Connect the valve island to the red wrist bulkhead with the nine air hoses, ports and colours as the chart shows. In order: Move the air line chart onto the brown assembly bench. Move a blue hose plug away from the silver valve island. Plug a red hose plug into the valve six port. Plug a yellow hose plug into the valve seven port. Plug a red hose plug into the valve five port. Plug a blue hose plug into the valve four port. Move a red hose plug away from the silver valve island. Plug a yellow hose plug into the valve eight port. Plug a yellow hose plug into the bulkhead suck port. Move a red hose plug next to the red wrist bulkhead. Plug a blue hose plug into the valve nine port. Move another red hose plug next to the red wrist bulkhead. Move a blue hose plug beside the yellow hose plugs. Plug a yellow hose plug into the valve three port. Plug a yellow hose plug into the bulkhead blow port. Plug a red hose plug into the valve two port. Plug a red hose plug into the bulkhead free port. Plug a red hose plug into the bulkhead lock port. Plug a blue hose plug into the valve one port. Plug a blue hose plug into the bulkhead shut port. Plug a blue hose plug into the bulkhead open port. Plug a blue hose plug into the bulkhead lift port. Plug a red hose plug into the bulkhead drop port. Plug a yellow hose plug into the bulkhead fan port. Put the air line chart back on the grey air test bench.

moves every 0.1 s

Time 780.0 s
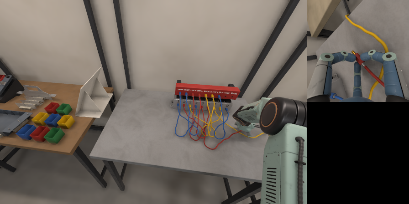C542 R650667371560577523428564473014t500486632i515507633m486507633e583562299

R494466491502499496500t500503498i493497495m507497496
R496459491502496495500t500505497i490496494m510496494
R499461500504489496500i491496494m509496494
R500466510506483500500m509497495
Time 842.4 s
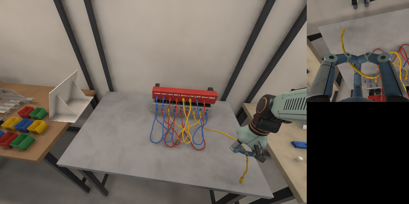C542 R588629313500600499434501575000t500494631i505503631m494502631e557516250

hold
hold
hold
hold
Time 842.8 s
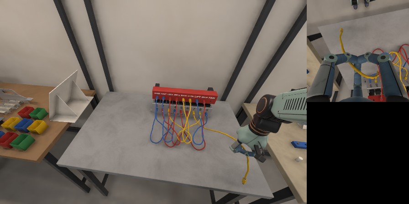C542 R588629313500600499434501575000t500494631i505503631m494502631e557516250

hold
hold
hold
hold
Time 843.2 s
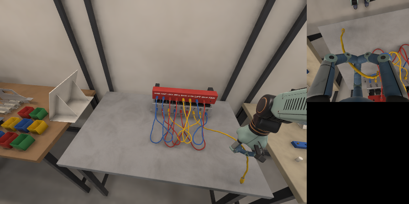C542 R588629313500600499434501575000t500494631i505503631m494502631e557516250

hold
hold
hold
hold
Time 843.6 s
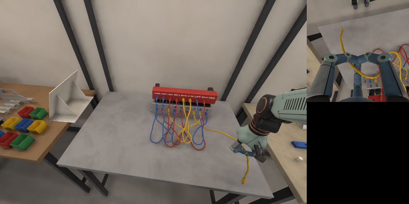C542 R588629313500600499434501575000t500494631i505503631m494502631e557516250

R499498496500507500500
R497497491500513500500
R495497487501517500500
R493497485501521500500
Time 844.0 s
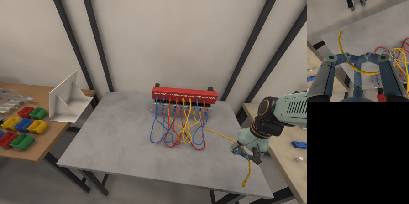C542 R586628309500600500451500587000t500494631i505503631m494503631e556515247

R493497484500523501500i477487477
R493498484500523501500
R493500484500522500500
R493500483500523500500
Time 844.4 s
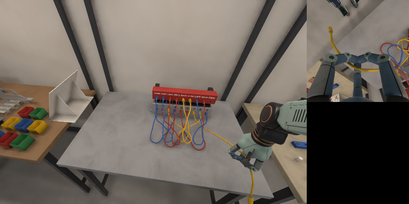C542 R583628302500600500484500599000t500494631i505502631m494502631e553513241

R492502481500524500500
R491505479500525500500
R492507482500522500500
R494509486500519500500
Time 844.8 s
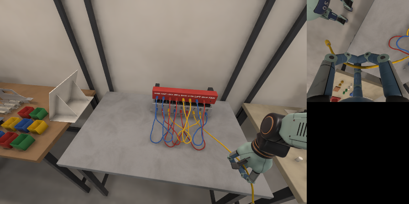C542 R579630295500600500519500598000t500494631i505502631m494502631e551512235

R496513492500514500500
R497517496500510501500
R498523498500507501500
R498528498500505500500
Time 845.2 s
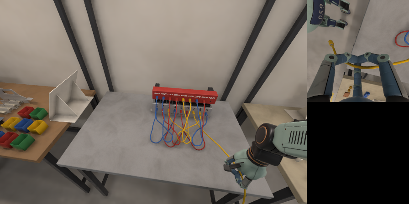C542 R578639293500600500533501594000t500494631i505502631m494502631e552513239

R499528499500503500500
R499524499
R500514500
hold
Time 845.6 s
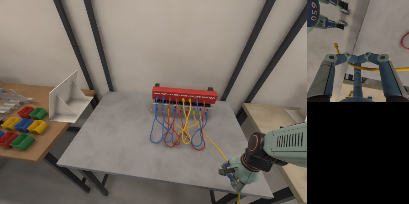C542 R577648292500600499535501594000t500494631i505502631m494502631e556515247

hold
hold
hold
hold
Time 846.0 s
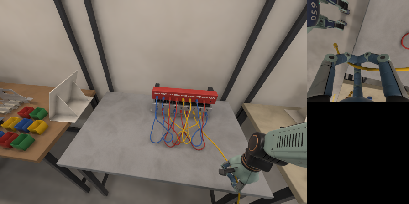C542 R577648293500600500535501594000t500494631i505502631m494502631e556515247

hold
hold
R499509500500501500500
R499519500
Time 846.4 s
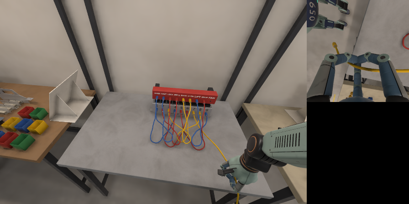C542 R577650293500600499536501593000t500494631i505502631m494502631e556515249

R499525501500502500500
R498529502
R498531502500502500500
R498531501500503500500
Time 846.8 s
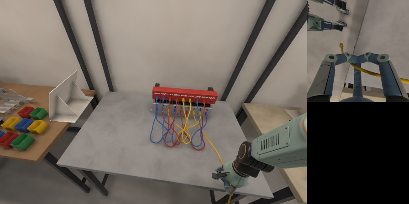C542 R577663293500600499539501592000t500494631i505502631m494502631e561520261

R498531502
R498530503501502499500
R499526503
R499521502500501500500
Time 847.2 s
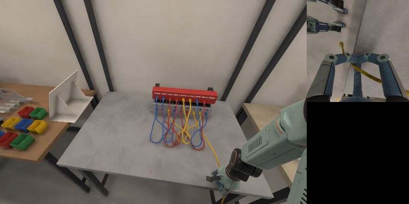C542 R576676294500600499541501591000t500494631i505502631m494502631e566528274

R499511501
hold
R500500500
hold
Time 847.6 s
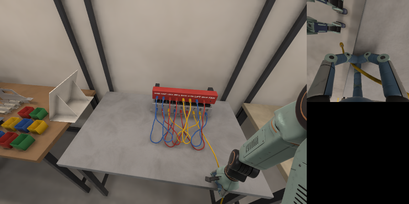C542 R576678295500600499541501591000t500494631i505502631m494502631e567531278

hold
hold
hold
hold
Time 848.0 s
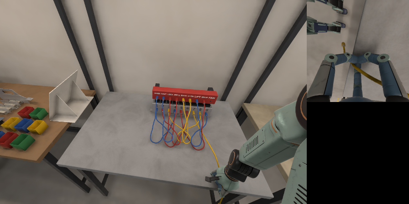C542 R576678295500600499541501591000t500494631i505502631m494502631e567531277

Rt500513488i481490481m519490481
Rt500498496i497499493m503499493
Rt500483501i515509500m486509500
Rt500479503i521513502m480513502
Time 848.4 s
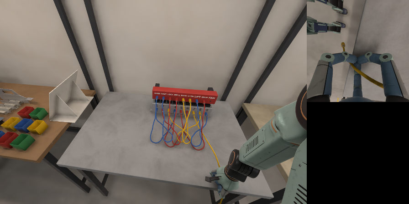C542 R576678295500600499541501591011t500484631i510506629m489506630e567531277

Rt500481504m478514503
Rm487508502
Rm496503501
hold
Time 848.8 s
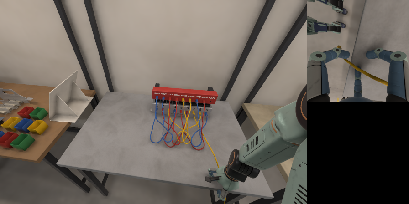C542 R576678295500600499541501591045t500470634i526515633m473516633e567531277

Rt500500499m501499500
hold
hold
hold
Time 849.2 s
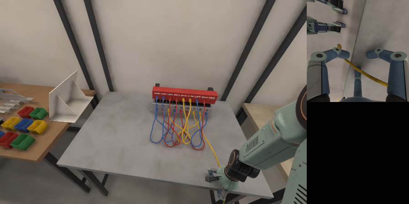C542 R576678295500600499541501591044t500470633i526515633m474515633e567531277

hold
hold
hold
hold
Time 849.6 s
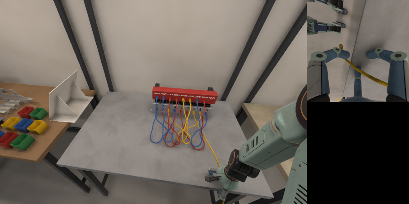C542 R576678295500600499541501591044t500470633i526515633m474515633e567531277

hold
hold
hold
hold
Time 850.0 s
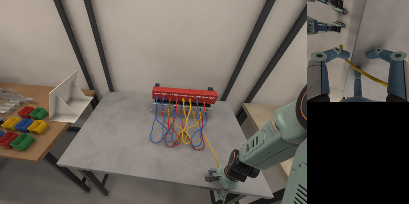C542 R576678295500600499541501591044t500470633i526515633m474515633e567531277

hold
hold
hold
hold
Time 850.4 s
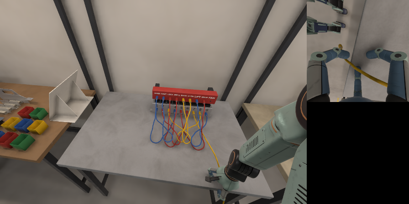C542 R576678295500600499541501591044t500470633i526515633m474515633e567531277

hold
R500499500t500496504i510506511m491505511
Rt500485512i516509512m485509512
R500499500t500479513i514508510m486508510
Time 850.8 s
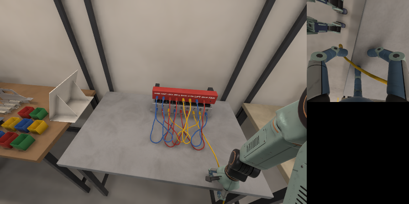C542 R576676295500600500541500591057t500461641i530518640m470518640e567530277

R500502501i520511509m480511509
Ri521512507m480511507
R500505501t500497501i521512506m479512506
Ri520512503m480512503
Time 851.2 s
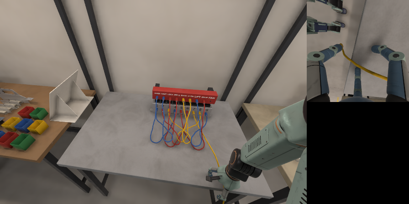C542 R576675295501600501541499591080t500449647i540523646m460523647e566528275

R501508501i519511501m482511501
R501508502m484509500
Ri513508500
R500507501m494504500
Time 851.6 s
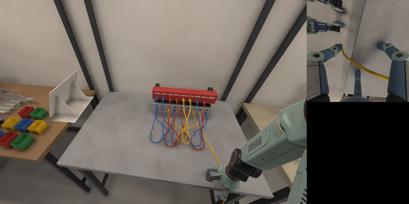C542 R576675295501600501541499591101t500448647i553530647m445531648e566528275

Ri505504500m498502500
R500506501i502502500m501500500
R500505501i499500500m503499499
Ri498499500m505498499
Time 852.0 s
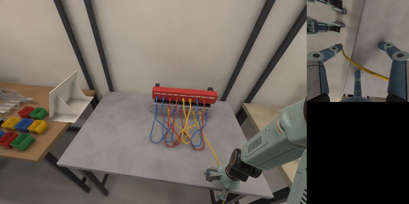C542 R576675295500600501541499591102t500448647i554531647m445531647e566528275

R501504500i496499500m507497499
Ri494498501m509497500
R500503500499501500500i492497500m509497500
Ri490496500m508496500
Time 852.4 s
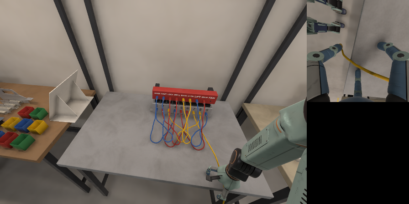C542 R576675295500600501542499591096t500448647i552530647m452529646e566528275

Ri490496500m507496500
Ri491496500m506496500
Ri491496501m505497501
hold
R500502499i492496501
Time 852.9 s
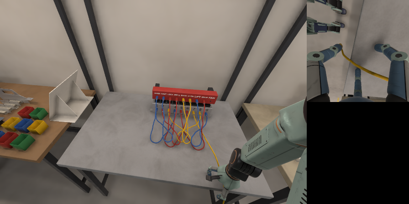C542 R576675295500600501542499591088t500448647i546527647m456526646e566528275

R500497499i493497500
R500489499i494497500
R501475499i501500500m499500500
R500464500i504502500m497501500
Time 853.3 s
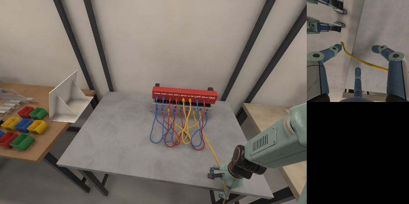C542 R576667295500600500542500591083t500448647i541524647m458525647e564524269

R500458500i505502500
R500458500
R500464501
R500473501
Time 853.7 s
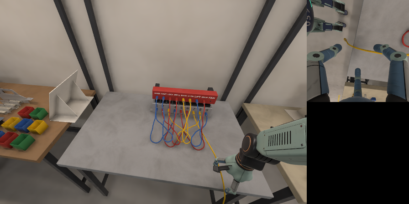C542 R576650295500600500542500591087t500448647i545526647m456525647e557516252

R500486501
hold
hold
hold
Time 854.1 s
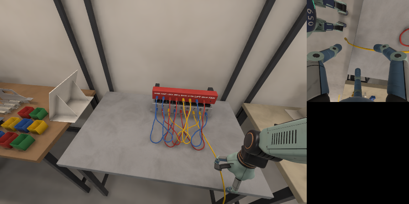C542 R576648295500600500542500591087t500448647i545526647m456525647e556515248

hold
hold
B498504500
B495510500
B491517500
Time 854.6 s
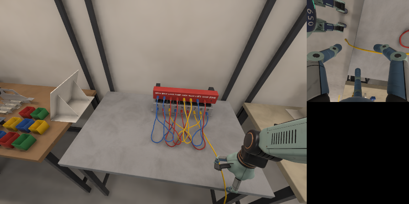C542 R576648295500600500542500591087t500448647i545526647m456525647e556515248

B488523500
B485528500
B484532500
B483534501
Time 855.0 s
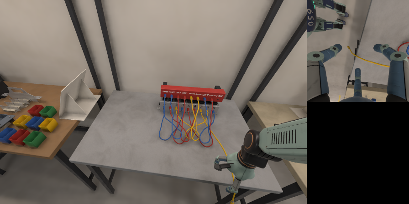C542 R576648295500600500542500591087t500448647i545526647m456525647e558515249

B483533501
R501500500 B484531500
B486528500
B488523500
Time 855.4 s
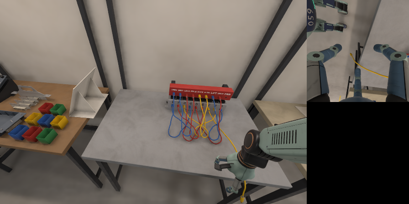C542 R576647295500600500542500591087t500448647i545526647m456525647e557515249

B491518500
B494511500
hold
hold
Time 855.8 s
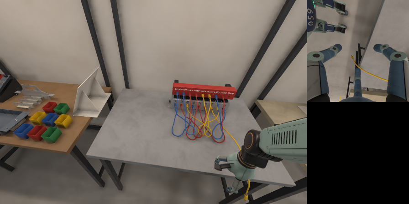C542 R576647295500600500542500591087t500448647i545526647m456525647e556515248

hold
R500500500
hold
hold
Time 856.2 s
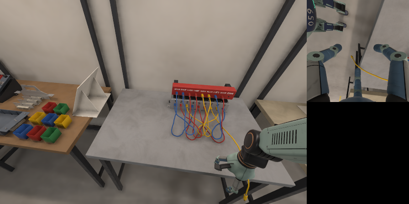C542 R576648295500600500542500591087t500448647i545526647m456525647e556515248

hold
hold
R509500498499495496500t500511497i490494495m510494495
R520500495497489491500t500511496m510494494
